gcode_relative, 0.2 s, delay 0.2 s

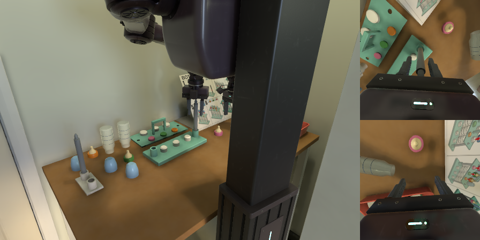R 402 -374 80, 0 1 -100, 100 6 0, 78. L 405 -153 144, -1 0 -100, -71 -70 0, 44. Base. Camera -421 395 556, 79 -45 -41, -50 -87 -1

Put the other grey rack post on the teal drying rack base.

T1 G91 G1 X0.4 Y0.2 Z21.3
T2 G91 G1 X-0.4 Y0.0 Z20.4
